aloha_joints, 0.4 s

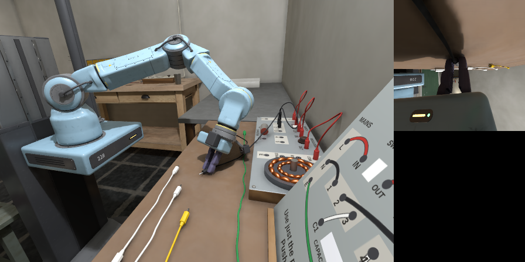R joints -37 73 -59 91 -128 -72 -59, 566 -45 16, -31 -45 -84, 82 -57 0, 11. Torso joints 514. Base. Camera 693 -494 304, -31 88 -35, 95 31 -7
[-0.650, 1.268, -1.024, 1.586, -2.234, -1.250, -1.034, 0.15, 0.514, 0.000, 0.000, 0.000]

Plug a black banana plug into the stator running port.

[-0.649, 1.168, -1.054, 1.606, -2.151, -1.223, -1.024, 0.00, 0.515, 0.000, 0.000, 0.000]
